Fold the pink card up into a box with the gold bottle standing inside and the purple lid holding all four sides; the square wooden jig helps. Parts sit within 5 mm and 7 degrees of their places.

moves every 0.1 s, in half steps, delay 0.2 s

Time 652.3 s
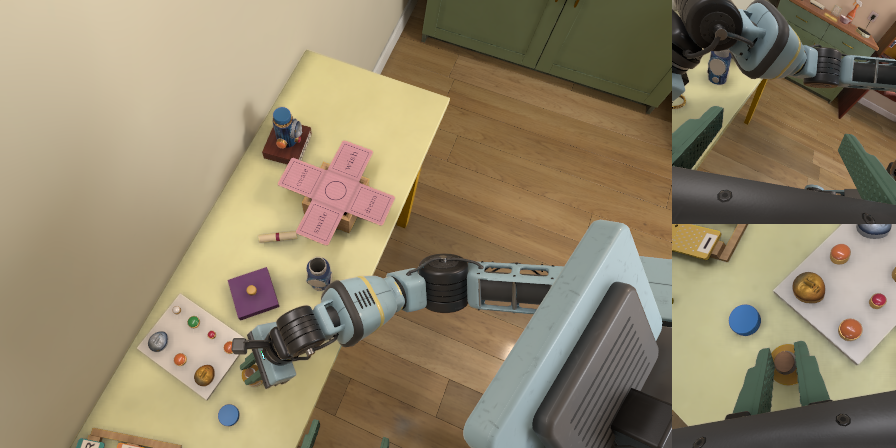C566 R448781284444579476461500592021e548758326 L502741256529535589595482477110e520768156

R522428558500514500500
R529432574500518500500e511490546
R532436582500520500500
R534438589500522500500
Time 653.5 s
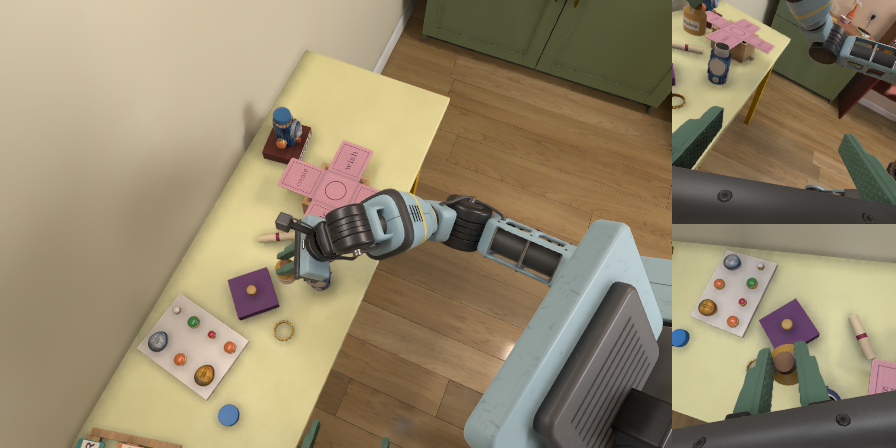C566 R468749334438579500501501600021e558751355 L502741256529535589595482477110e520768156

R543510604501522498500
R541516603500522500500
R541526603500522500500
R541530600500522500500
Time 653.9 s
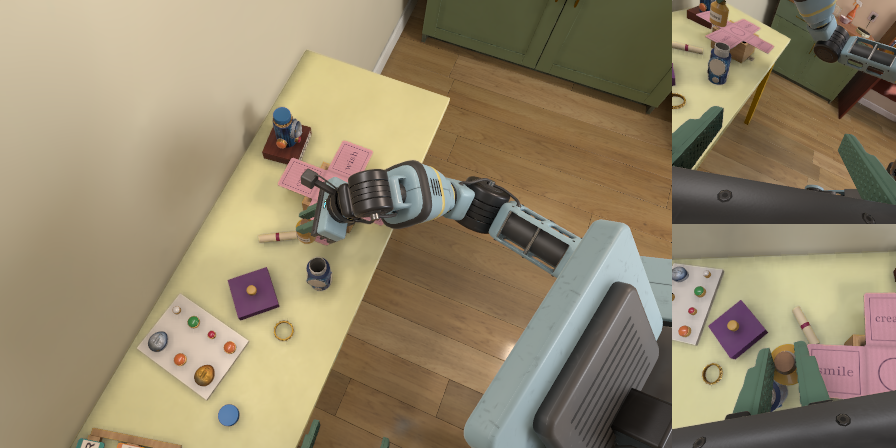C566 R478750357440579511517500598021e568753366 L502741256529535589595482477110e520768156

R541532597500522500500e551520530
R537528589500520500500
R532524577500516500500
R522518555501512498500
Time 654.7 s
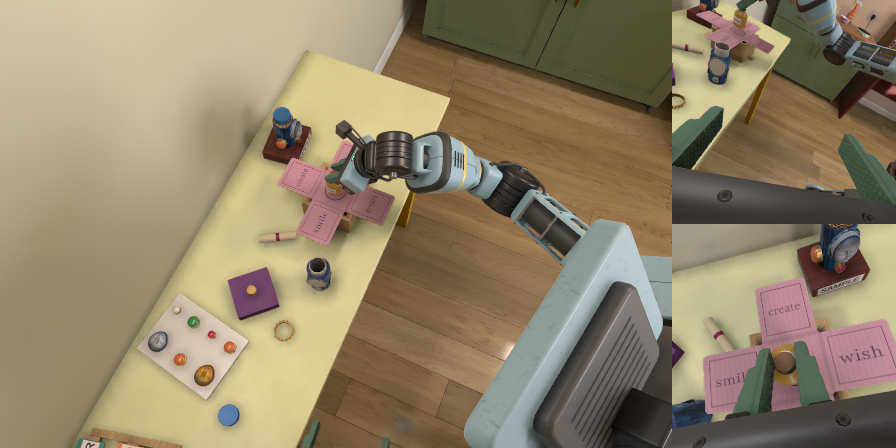C566 R491760388444579525540500591021e586758378 L502741256529535589595482477110e520767156

hold
R500504500
R500508500
R500514500
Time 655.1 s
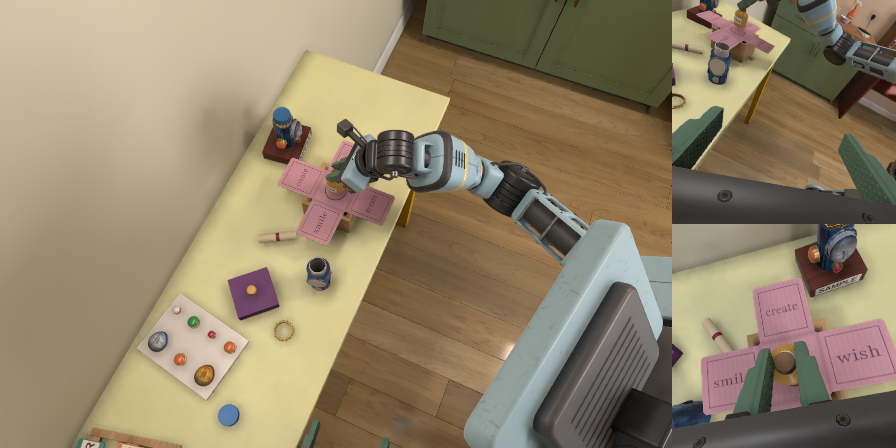C566 R491760389444579525541500591021e587758378 L502741256529535589595482477110e520767156

R500518500
R500522500
R500522500
R500520500
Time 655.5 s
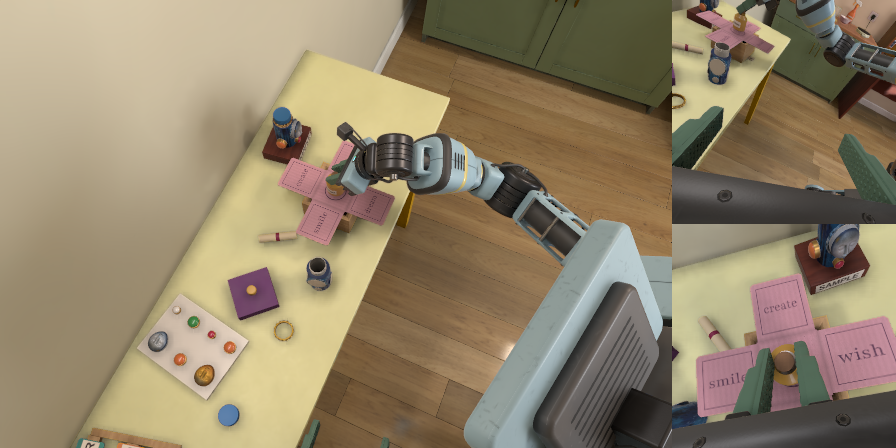C566 R491763389444579525540500591021e588759378 L502741256529535589595482477110e520767156

R500518500
R500522500
R500528500
R500534500
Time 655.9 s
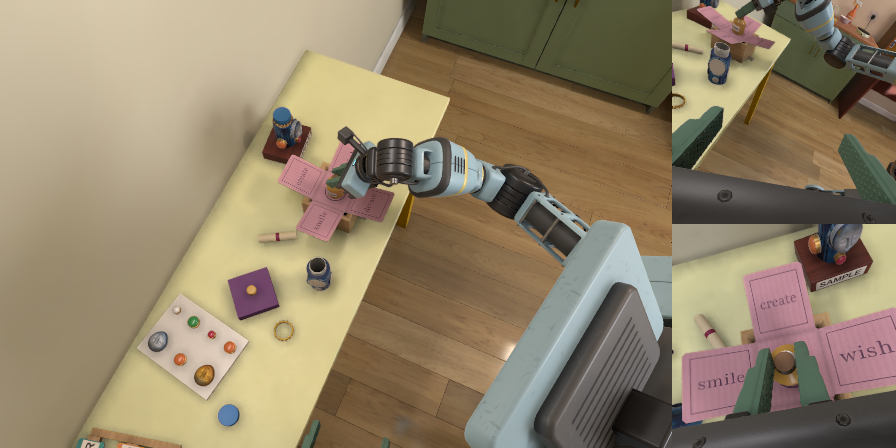C566 R491766389443578525540500591021e589761378 L502741256529535589595482477110e520767156

R500542500
R499548502
R499548502
R500546500
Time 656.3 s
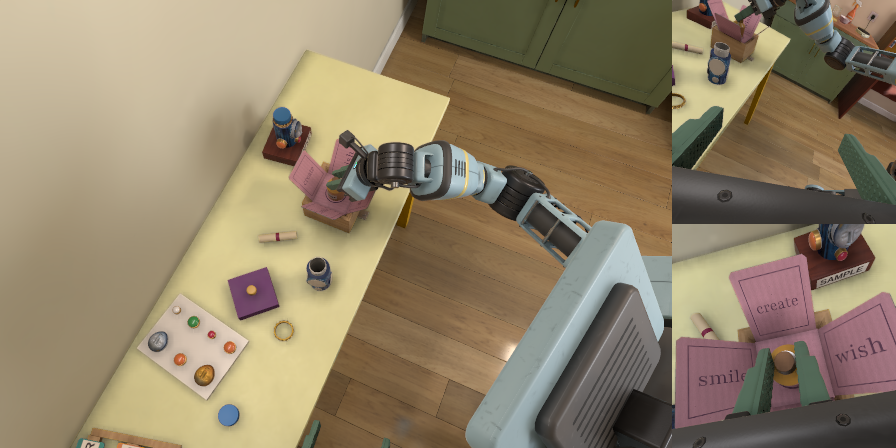C566 R491769389442578525540500591021e591763378 L503741256529535589595482477110e520767156

R500546500
R500540500
R500530500
R500520500
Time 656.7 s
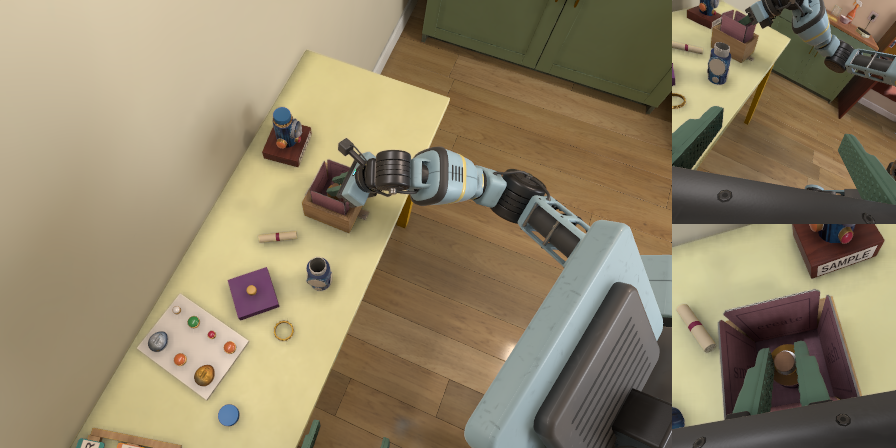C566 R491778389444579525540500591021e592766377 L502741256529535589595482477110e520768156

R500516500
R500512500
hold
R499508502
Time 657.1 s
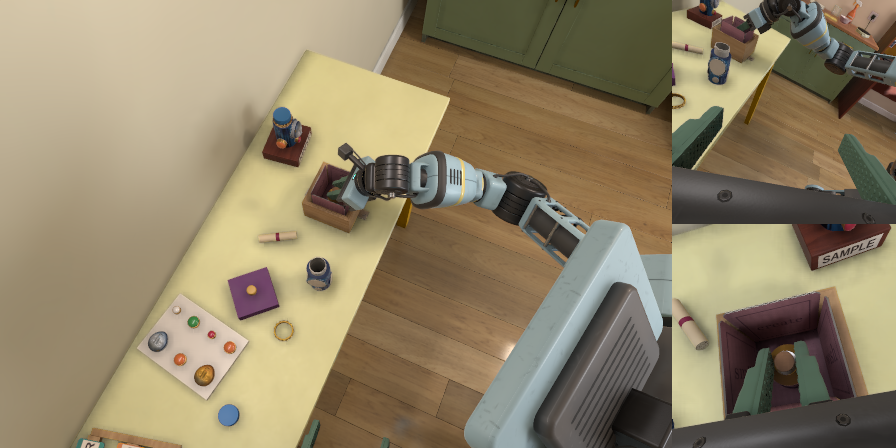C566 R491782389444579525540500591021e593767377 L502741256529535589595482477110e520767156

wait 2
R499502502
R499500502500500500510
R500498500500500500508
R500498500
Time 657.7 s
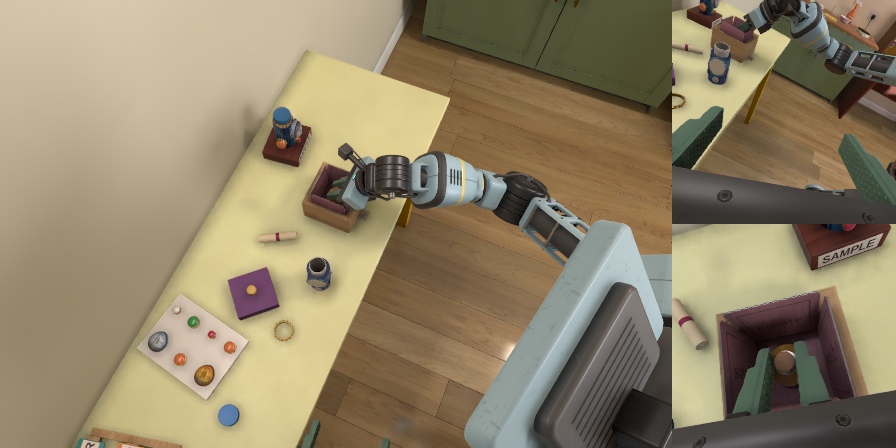C566 R491782389444579525540500591021e593767377 L502741256529535589595482477110e520767156

hold
hold
hold
R500490500
R500478500
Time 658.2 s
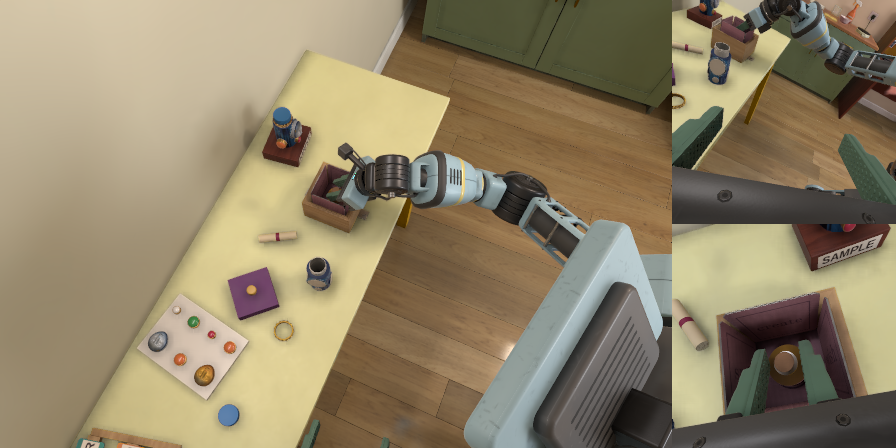C566 R491781389444579525540500591029e593767377 L502741256529535589595482477110e520767156

R500458500
R498442499500500500507
R492432488502500501500
R482434474502502501506
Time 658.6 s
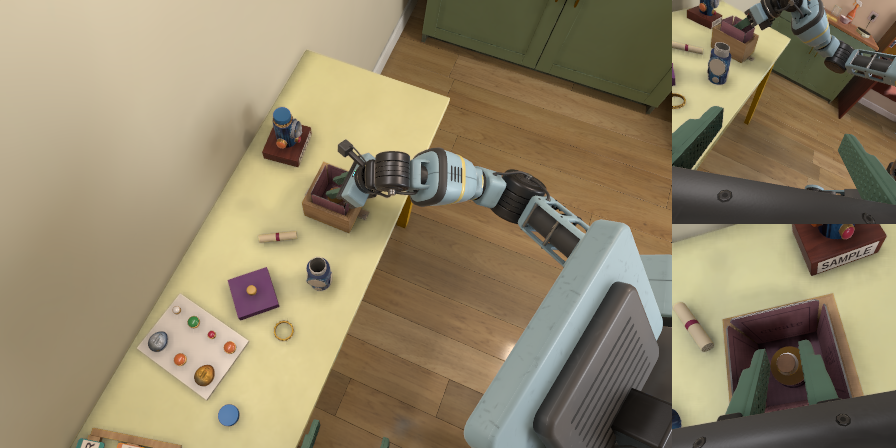C566 R491777389444579525540500591029e592765378 L502741256529535589595482477110e520767156

R467450456502504504500
R453466441505506507506
R443482428505508510500
R437490420505508510506
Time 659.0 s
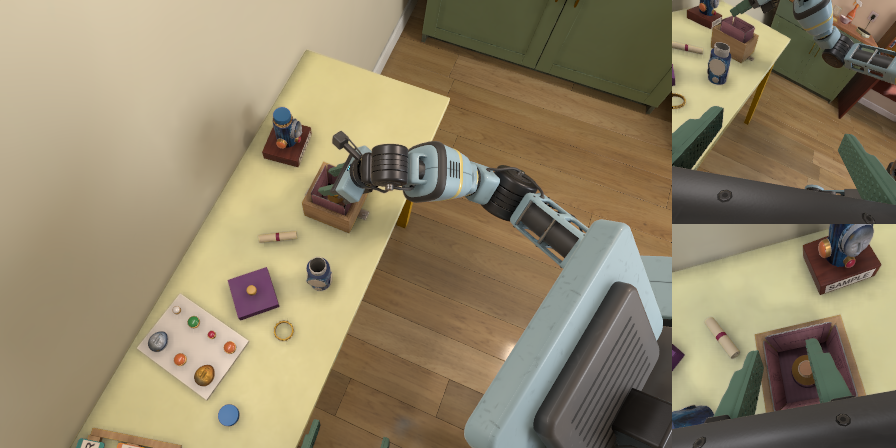C566 R487763384443578526542500591042e584760376 L502741256529535589595482477110e520767156

R434498417505508510500e446484462
R433498415505508510506e448468466
R435502416505508510500e449458467
R436506417505508510506e449454464
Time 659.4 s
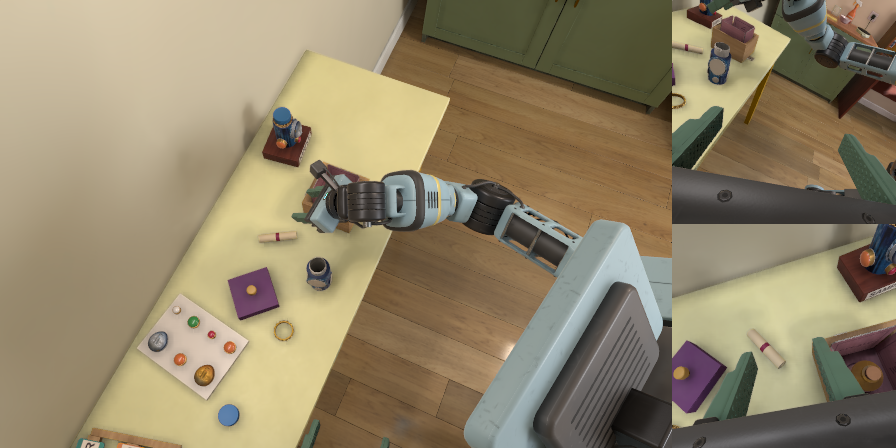C566 R474761367440573533547499588054e572758367 L502741256529535589595482477110e520767156

R440520423505508510500e453456463
R443532425505508510506e455462457
R445546429505508510500e457472448
R448554432505506510500e457476443
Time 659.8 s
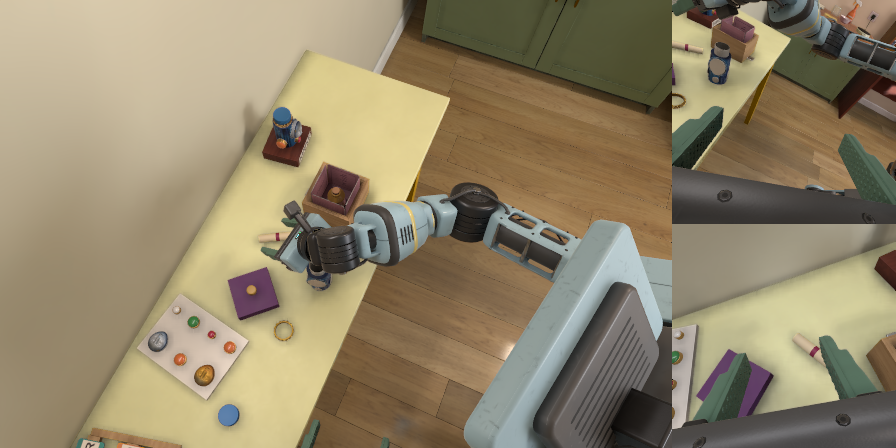C566 R460763350437567540553499585066e561749360 L502741256529535589595482477110e520768156

R454554440504506508500e463480442
R462548449502506507500e468486442
R473534464503504505500e476490454
R484520476e486496470
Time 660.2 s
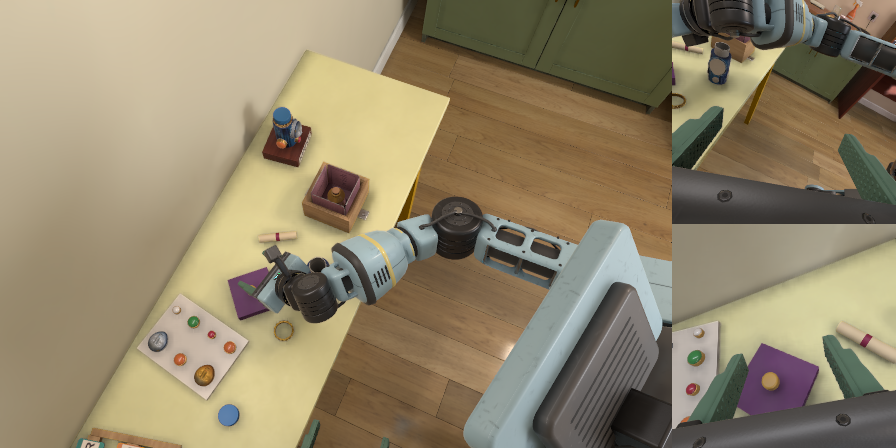C566 R449773336435561546558499582072e552743348 L502741256529535589595482477110e520768156

R493508489e493498486
R498502496
hold
R500502500
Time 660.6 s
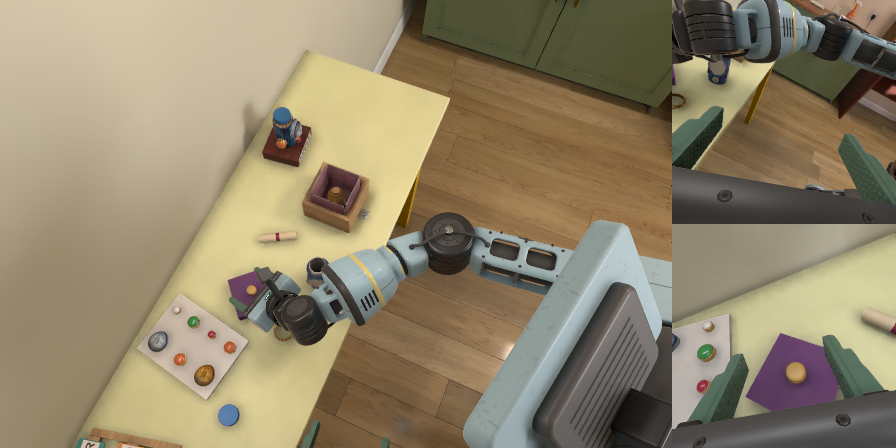C566 R444778330435558548559500581072e548742340 L502741256529535589595482477110e520768156

R500502500500500500473
R500508503
R502516504500500500470e500498503
R503526505e502494504
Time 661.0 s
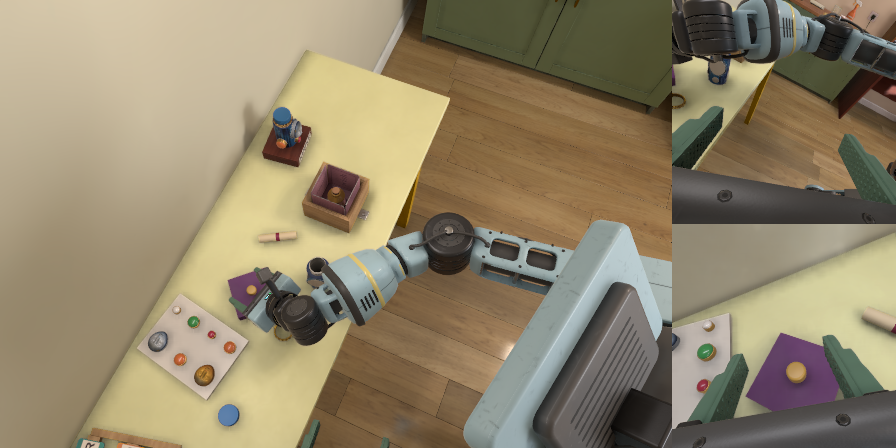C566 R444779330435559548559500581072e548742340 L502741256529535589595482477110e520768156

R503532505e500496503
R503538503e501508498
R503534503e501512498
R502522501e501506498
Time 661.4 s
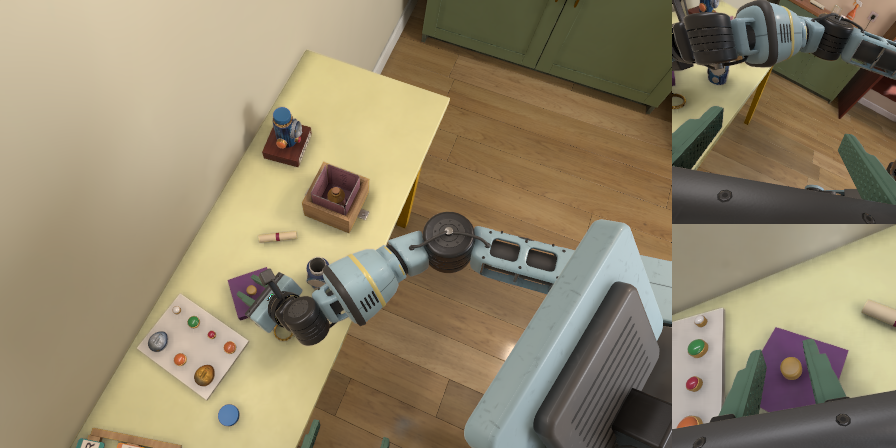C566 R445784331435558548559500581036e548742341 L502741256529535589595482477110e520767156

R502514501e498498499
hold
hold
R498500499
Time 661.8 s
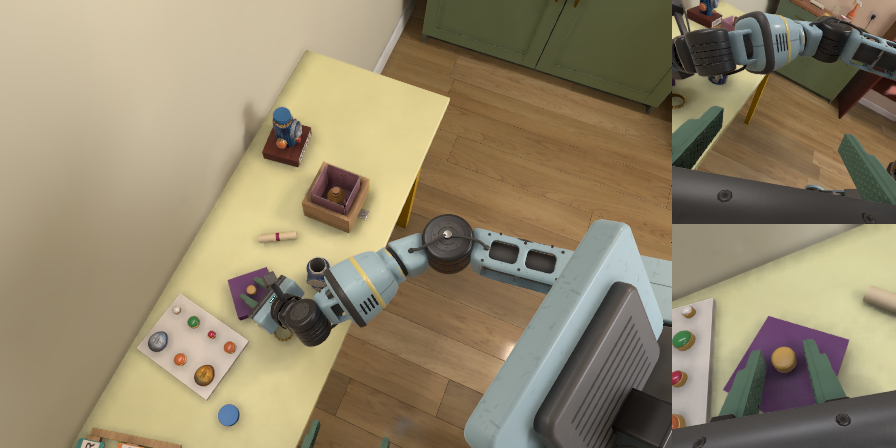C566 R445789332435558548559500581036e548743340 L502741256529535589595482477110e520767156

R500500500499500502474
R500500500
R500500500500500500500
hold
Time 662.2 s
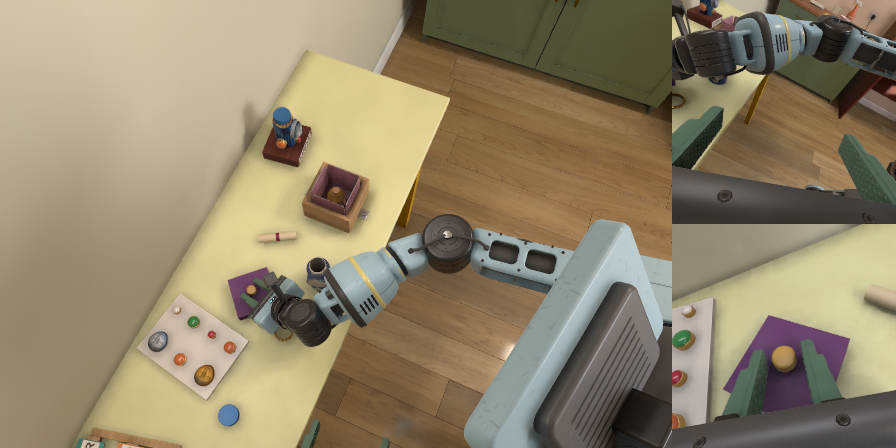C566 R445789332434558548559500581025e548743340 L502741256529535589595482477110e520767156

hold
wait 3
R500490500
R500476500
R500454500500498500500
